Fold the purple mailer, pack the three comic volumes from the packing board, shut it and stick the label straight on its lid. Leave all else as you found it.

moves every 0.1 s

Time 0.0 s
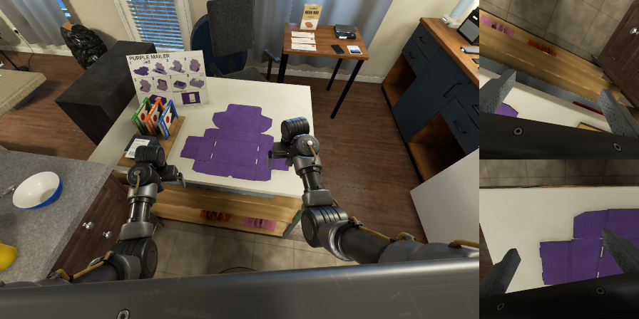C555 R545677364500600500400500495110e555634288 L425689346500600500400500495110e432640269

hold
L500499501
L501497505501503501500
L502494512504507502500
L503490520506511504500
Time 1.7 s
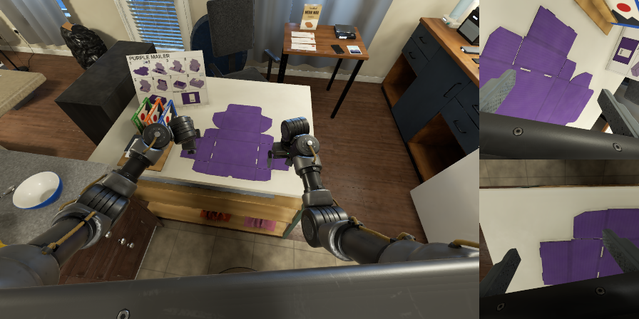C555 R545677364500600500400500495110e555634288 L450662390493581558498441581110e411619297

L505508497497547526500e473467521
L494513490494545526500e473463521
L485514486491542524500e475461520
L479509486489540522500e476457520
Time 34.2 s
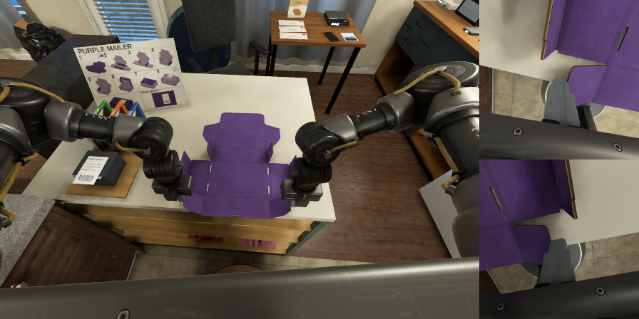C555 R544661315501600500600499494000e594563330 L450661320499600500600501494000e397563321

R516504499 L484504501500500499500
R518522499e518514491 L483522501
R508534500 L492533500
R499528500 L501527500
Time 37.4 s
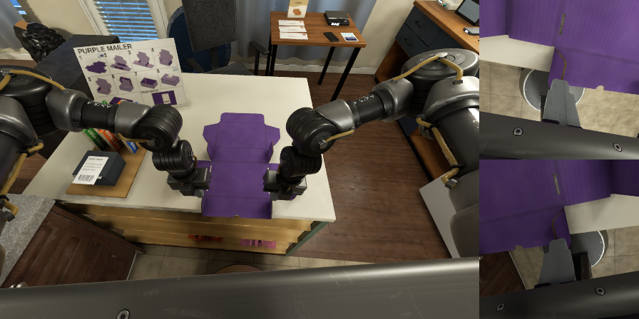C555 R527650316487599501599513495000e589557332 L467650319512599500599488494000e402559323

R506493500 L494493500500500504500
hold
L500500500
hold
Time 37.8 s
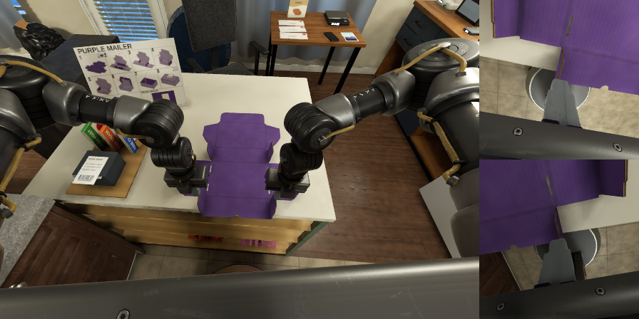C555 R529648315491600500599509494000e588555332 L465648319509600500599491494000e403556323

hold
hold
R500500499 L500500499
R500500498
hold
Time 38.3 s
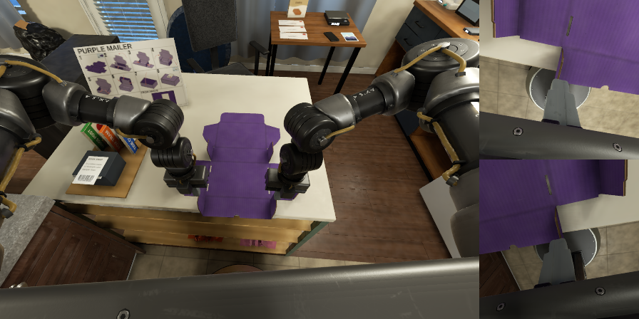C555 R529648315491600500599509494000e587555332 L465648319509600500599491494000e403556323

hold
hold
R495497514500500498540 L511493494501494500540
R491495528500500496540 L521488489501487499540
R488494536500500495540 L523490492502478498540
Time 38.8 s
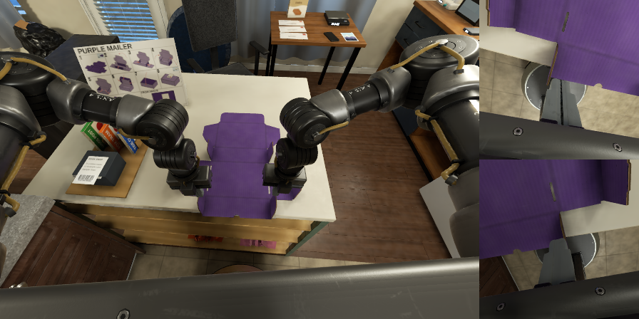C555 R527647320494600500600506494000e585553333 L469646316509600501600491502007e407555325

R487496536500500495540e476489504 L518496498502471498540
R484499535500500496540e475491504 L517500500502467498540e522494506
R483501535500500497540 L516500501503467498536e529486507
R482503534500500499532 L517500500503467498500
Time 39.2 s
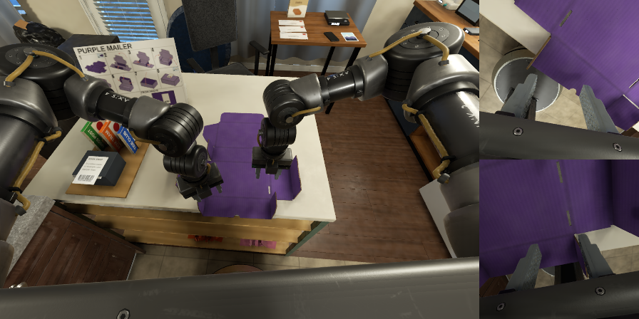C555 R521647335500600499600500495058e576550334 L476645316510599509589487543065e417553327

R482506532 L517501498503467498500
R481507531501500500500 L516501497503466498500e535489504
R480508531 L514501497503466498500e539487502
R480512530 L512501497503466498500e536492501
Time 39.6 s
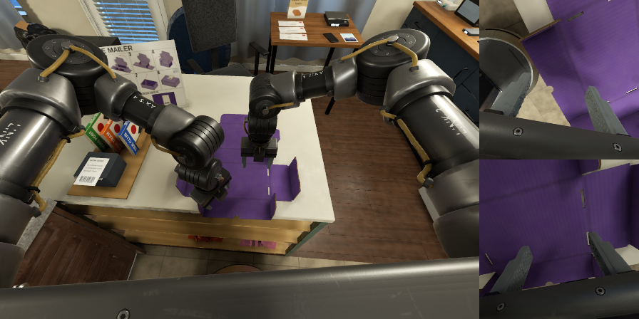C555 R513651348500600499600500495076e565553335 L483647315507598517559482578072e430551328

R482518527 L510505495502468498500e535494499
R484522523 L511510497502470497500e536494498
R488531516 L511524496502473497500
R492535510 L510536498501478497500
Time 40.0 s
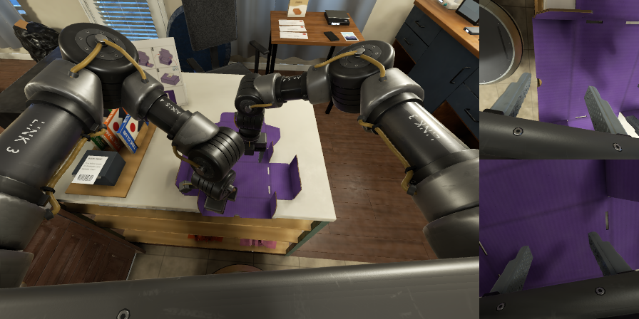C555 R507658357500600499600500495076e555558335 L487649314502598522521478595072e444549328

R494535506 L507544499501483497500
R496524503 L502532500500491498500e497537498
L500512500500497499500e495517499
hold
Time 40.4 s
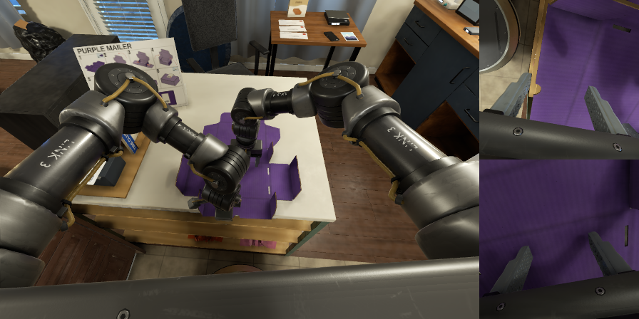C555 R505668359500600499600500495076e550566333 L489663313501598522505478597072e445563327

L500499499
hold
hold
hold
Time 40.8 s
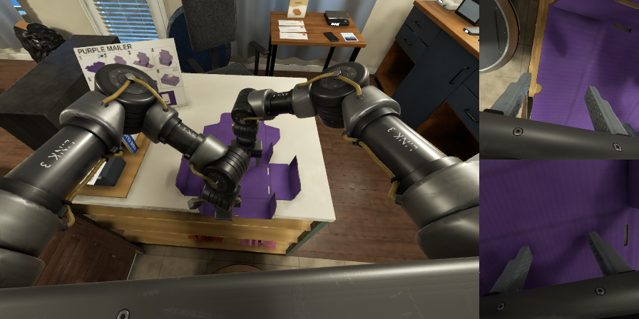C555 R505668359500600500600500495076e550566333 L489662313501597522505478597072e445563327

R500500501 L499500501
hold
hold
hold
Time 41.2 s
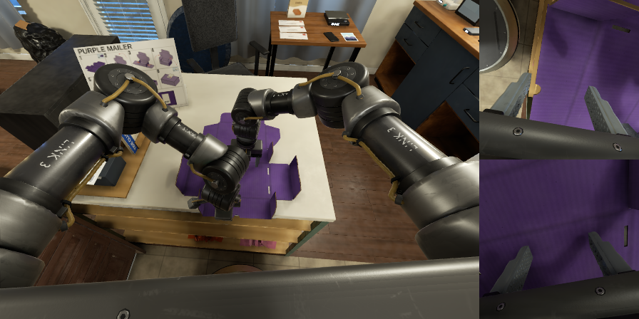C555 R505668359500600500600500494076e550566333 L489662314501597522506478597072e445563327

R500505500 L501508501
R501510499 L501516502
R501511499 L500521502
R501509500 L500520502
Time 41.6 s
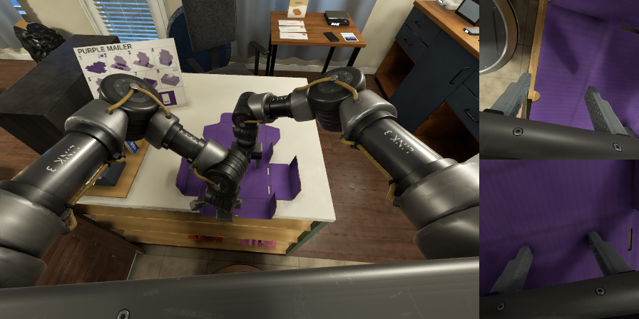C555 R506671359500600500600500494076e550568333 L489669314501597522506478597072e445568327

R500508500 L500516502
R500508500 L500511502
R500510500 L500506504
R500513500 L501502507
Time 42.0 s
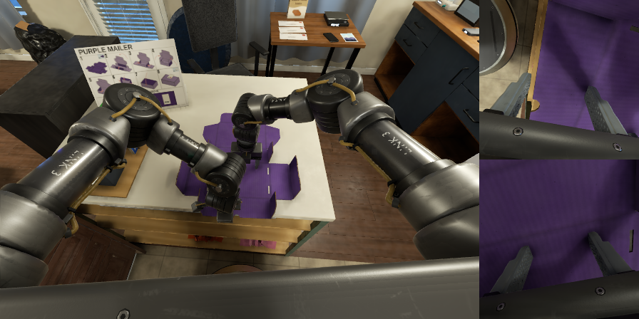C555 R505672360500600500600500494076e549570334 L489673316501597523506477597072e444572327

L501500509
L501498508
L500494505
L500490505499500499500
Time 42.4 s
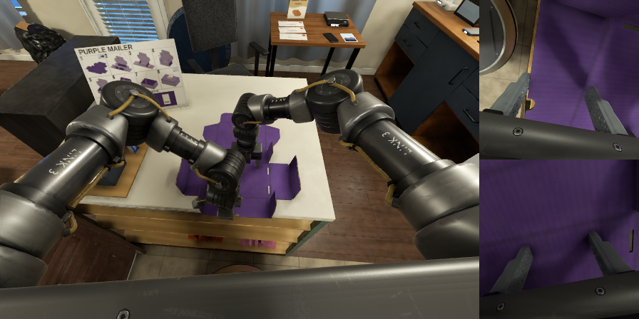C555 R506672360500600500600500494076e549570334 L489671318501598522506478597073e443571327

L500488506498500500500
L500486508497500500500
L500484510496500500500e496481503
L500484511496500500500
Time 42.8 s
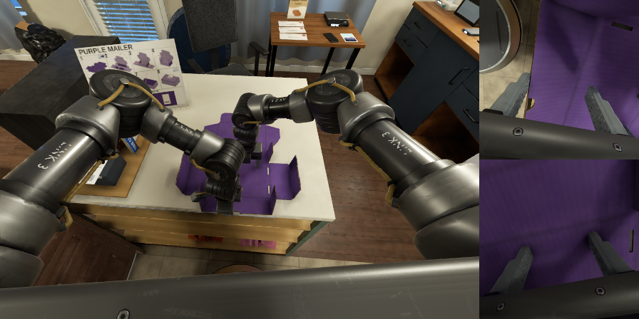C555 R506672360500600500600500494076e549570334 L489665319501599517506483598073e441566328

L500485513495500500500
L500486514494500500500
L501487516494500500500
L501489517493500500500
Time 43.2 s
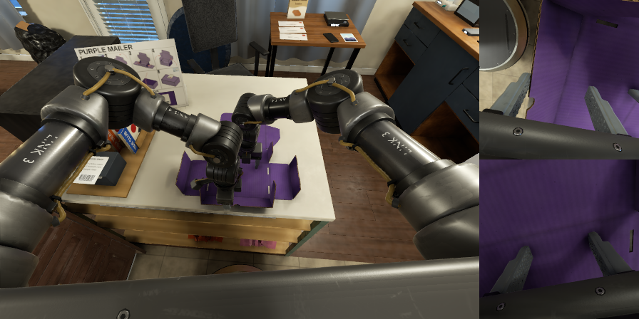C555 R506672360500600500600500494076e549570334 L489660323500600509506491599073e439560329

L501490518493500500500
L501492518494500500500
L501496513
hold
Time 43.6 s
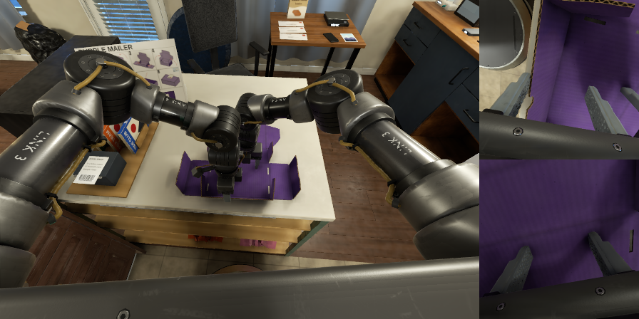C555 R506672360500600500600500494076e549570334 L490657327500600502506498600073e437558329

hold
L500500504500499500460
L500500504500499500460
L500501504500500500460
L500502504500500500460
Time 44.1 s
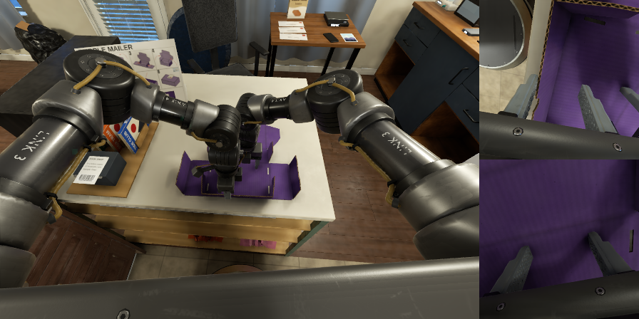C555 R505672360500600500600500494076e549570334 L490657328500600502506498600047e437558330

L500502504500500500469
hold
hold
hold
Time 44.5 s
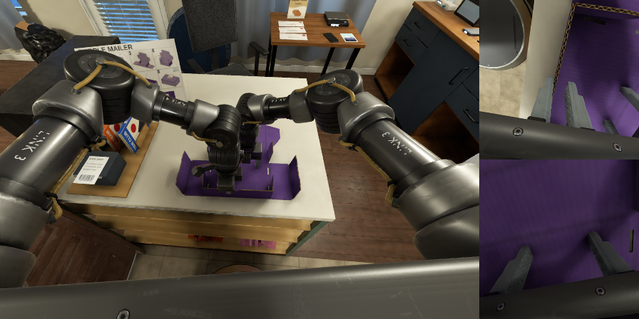C555 R505672360500600500600500494076e549570334 L490657328500600502506498600017e437558329

L500502503500500500483
L500504500499500500500
L499506498
L499506499499500500500
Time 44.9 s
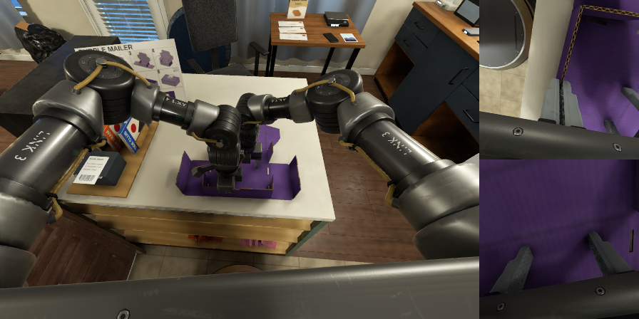C555 R506672360500600500600500494076e549570334 L490657327500600501506499600002e437558330

hold
hold
R501493500499500500465
R504474502
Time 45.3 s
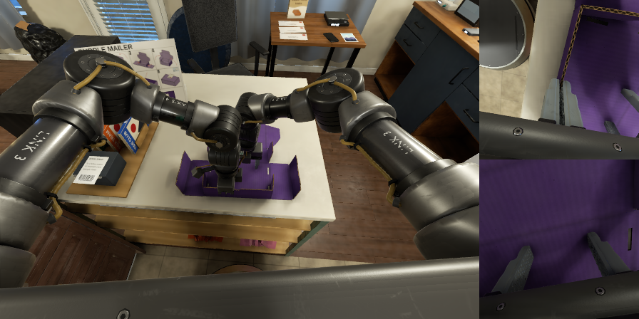C555 R506670359500600500600500494066e550569333 L490657326500600501506499600002e437558329

R511458507
R519455510 L499506500
R527459514
R532466519500500500500e526469502
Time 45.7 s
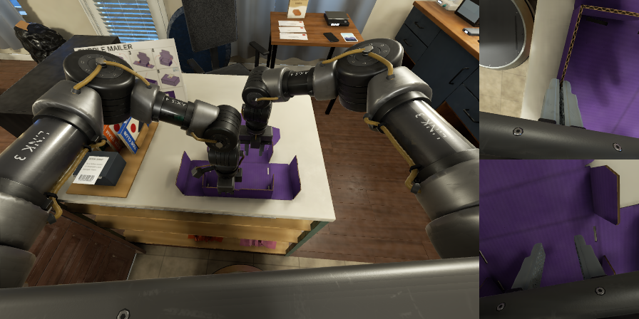C555 R514652364500600500600500494041e559557336 L490657326500600501506499600002e437558329

R535479524501500500500e525478502
R537490529503500500500
R534508529503500500500
R527524525503500500500
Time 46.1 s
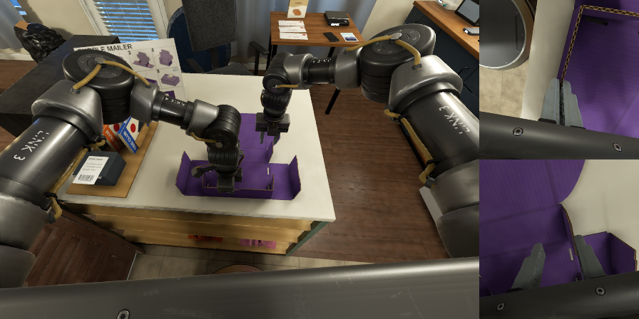C555 R528650374500600504600501494041e568551336 L489657326500600501506499600002e437557329

R516539515
R506545508
R500536502
R499522501
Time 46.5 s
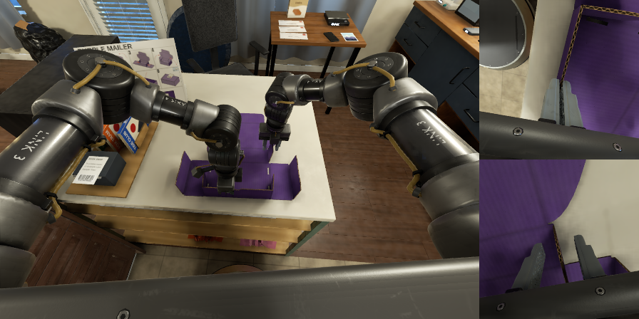C555 R531665377500600505600500494041e566562335 L490657326500600500506500600002e437557329

R499509501
hold
hold
R500501501500500500460
hold
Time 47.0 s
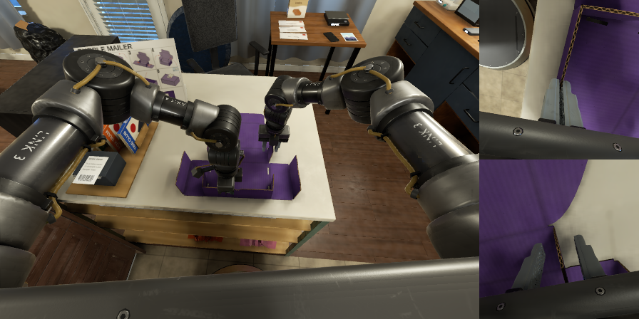C555 R531666377500600505600500494041e566564335 L490657326500600501506499600002e437557329

hold
hold
hold
hold
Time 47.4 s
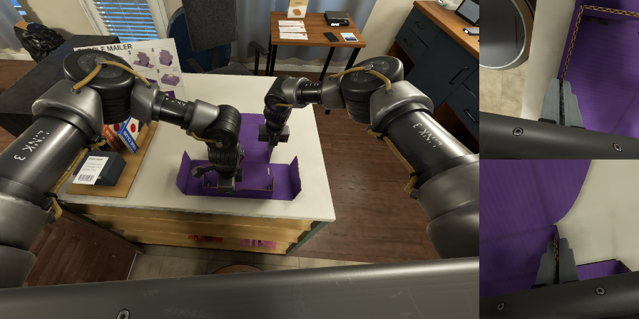C555 R531666377500600505600501494003e566564335 L490657326500600501506499600002e437557329

hold
hold
R500499500505500499500
R499497499511500498506
R499494496518500498500
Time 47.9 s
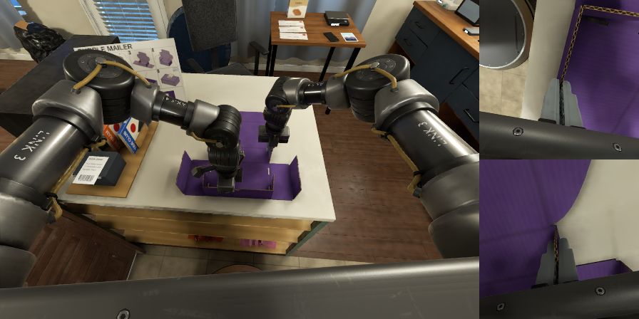C555 R531666377501599512600500494003e569563335 L490657326500600501506499600002e437557329

R499492494524500499500
R499490491529500499500
R499489488530499499500e509500498
R498491483523499499500e501502500
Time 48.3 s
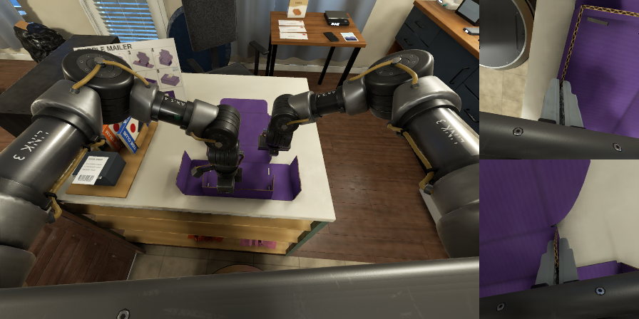C555 R530661374504587549600499493003e576561334 L490657326500600500507500600002e436557328

R496494479513499500500e496502501
R495499475
R495502472 L500506502
R494505471
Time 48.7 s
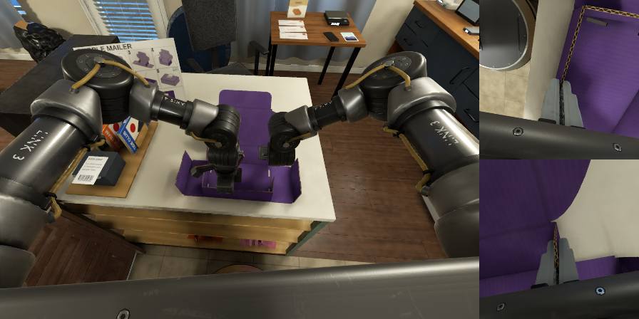C555 R531659366505580560600500492003e574562334 L489657325500600499508501600002e437557328

R494508471
R494512474
R494514476
R495516480
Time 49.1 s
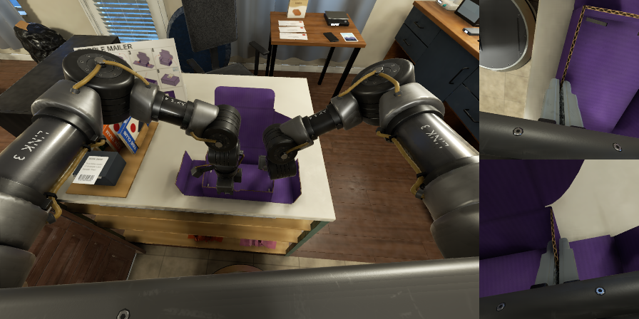C555 R530661358505579561600500492003e571566335 L489657326500600499508501600002e437557329

R496516483
R496516489
R497516495e504513497
R497516499e508515496
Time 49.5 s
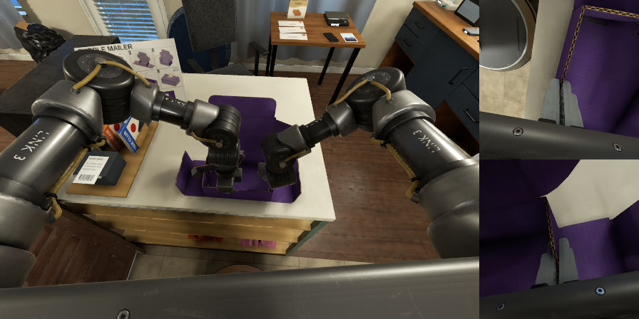C555 R530665354505580560600500493003e570570334 L489657326500600500507500600002e437558329

R498514501e510514496
R499512501e507511497
hold
hold
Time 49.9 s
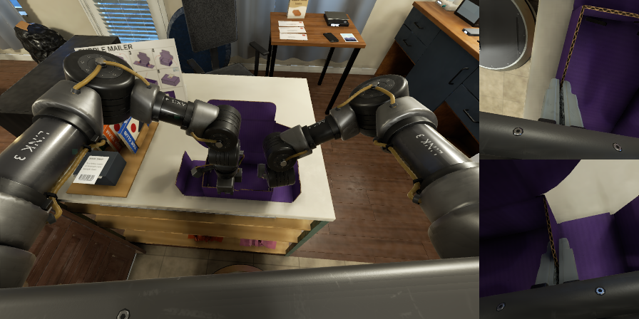C555 R529666353504582558600500493003e574572334 L490657326500600500507500600002e437558330

L501506503500499500513
hold
hold
hold
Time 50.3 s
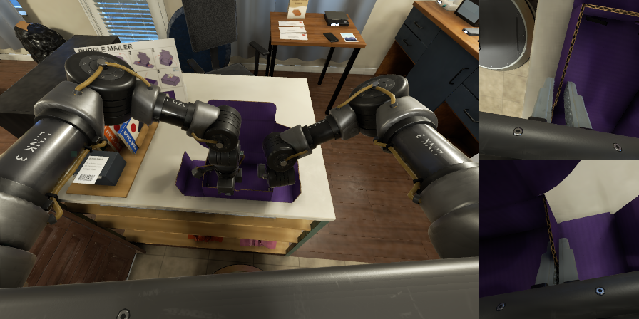C555 R529666353504582557600500493003e573572333 L490658326500600500507500600015e437558329

hold
hold
L500498501500499500540
L500489500500500500540
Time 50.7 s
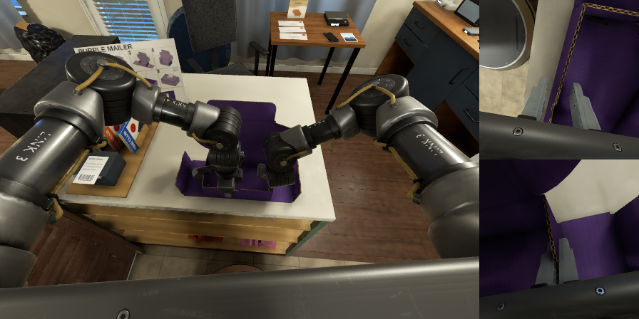C555 R529667353504582557600500493003e573572334 L490657326500600500506500600037e437558329

L498478499500500500540
L490469500500502500540
L483468503500506500540
L482478508501517500540e483474499
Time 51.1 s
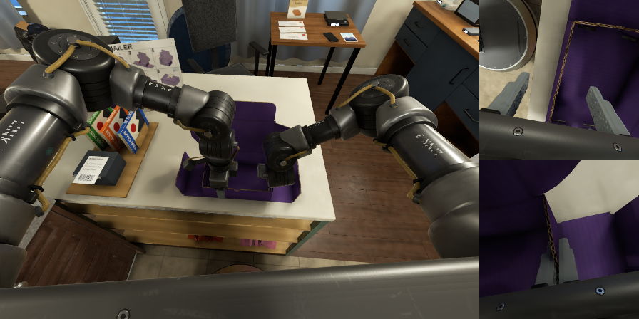C555 R529667353504582557600500493003e573572334 L485645326500600501512499599084e432550329

L486491513501528500533
L486499517502533500500
L482501518502534500500
L479500517502534499500
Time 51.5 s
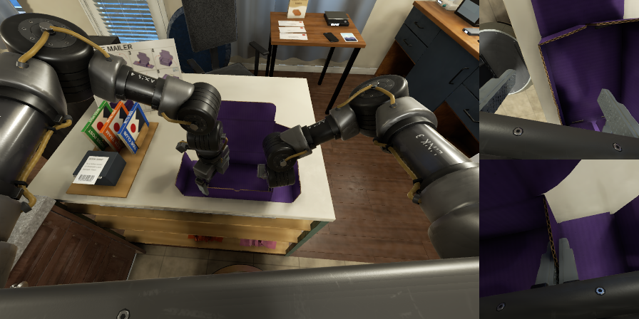C555 R529667353504582557600500493003e573572333 L479644332501600504555496583110e426545329

L478500515502534499500
L478500513503534499500
L476501512503534500500e476490495
L475501510503534500500
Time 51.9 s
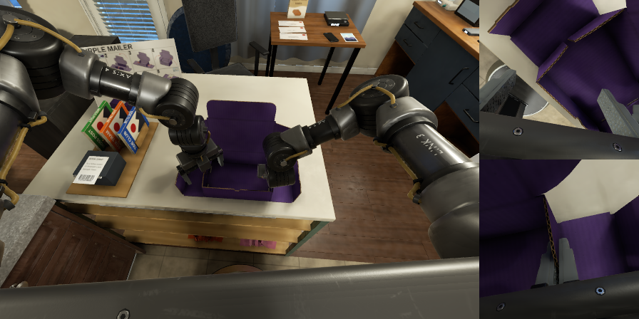C555 R529667353504582557600500493003e573572333 L469644336505600506587493548110e416542327

L474501509502534500500
L473502507502534500500
L474503506502532500500
L478512505502526500500
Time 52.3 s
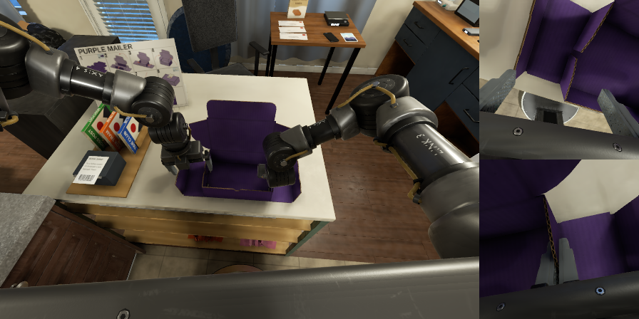C555 R529667353504582557600500493003e574572333 L459644338508599507600492504110e406539324

L483520506501518499500
L490518504500509500500
L496508503500503500500
L500502502
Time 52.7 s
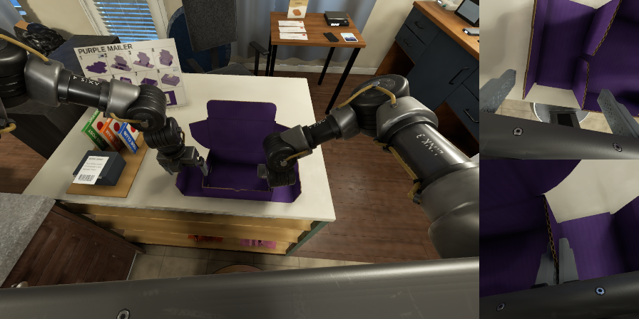C555 R529667353504582557600500493003e574572333 L455649339509599506599491492110e402543323

hold
hold
L500501502500500500500
L500504502
L501521502e502521502
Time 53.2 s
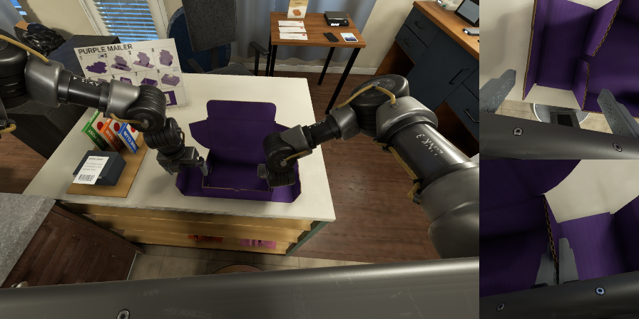C555 R529667353504582557600500493003e573572333 L455650340509599507599491492110e401543323

Re499507498 L503540502e500542502
L506550501
L508547501
L509533501
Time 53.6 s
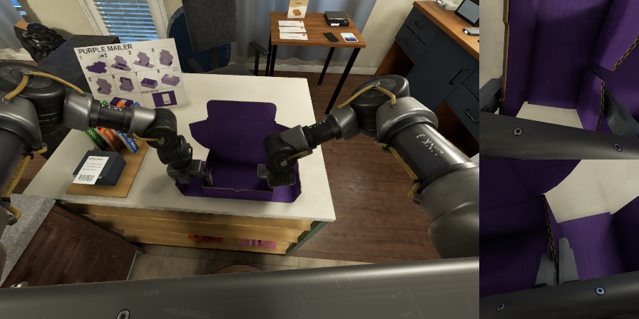C555 R529667353504582557600500493003e574572333 L458669339509599506599491492110e404560324

L507518501
L507507501
L507502501
L508499501
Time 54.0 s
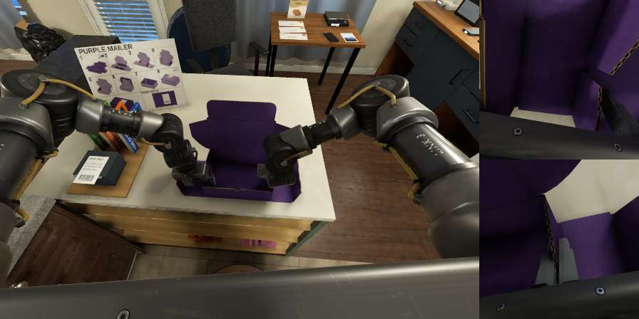C555 R529667353504582557600500493003e574572333 L460671339508599507599492492110e407564325

L506496501
L507491501500500498500
L507487501500500496500
L509481501500500493500
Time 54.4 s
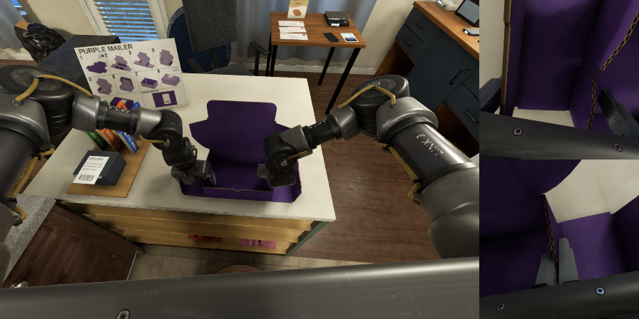C555 R530667353504582557600500493003e574572333 L461667339510599507599491492110e407562325

L510477501501500490500
L512475502502500487500
L513475502504500486500
L515477505504499485500
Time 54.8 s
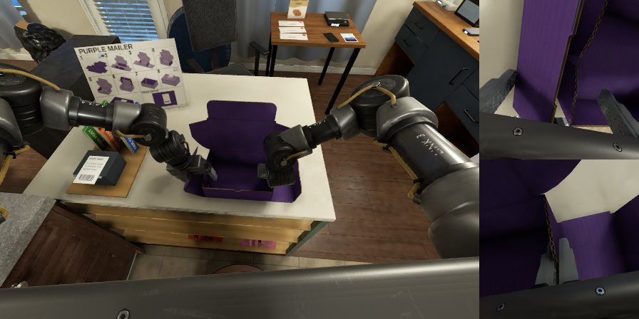C555 R530667353504582557600500493003e574572334 L464658339525596510597476492110e397558322

L518479508504499485500
L522481512505498485500
L525485515507498485500e485506492
L526489517507497484500
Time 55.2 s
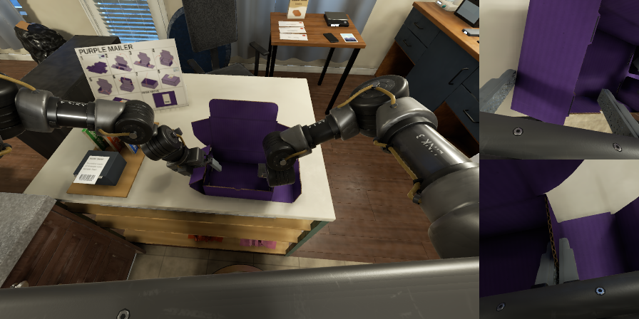C555 R531667354506582556600499491003e574573334 L470650342539590518592461494110e390558319

L527493518508497483500
R494509502503497502506 L526497519508497482500
R492509502503496502500 L522502519507497483481
L513509517505498486500
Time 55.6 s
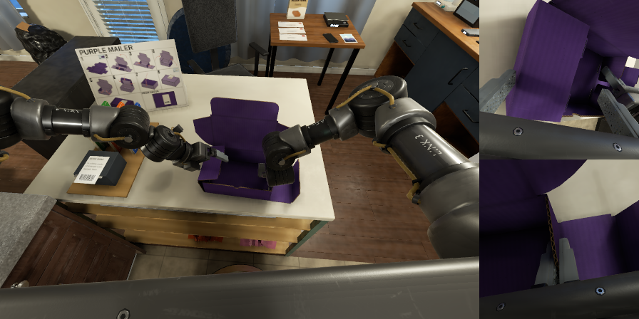C555 R530667354506582557600499492004e573573334 L477646347552581528585447495108e385561317

L503514513504500491461
L494510506
L495506502501501496464
L496505502
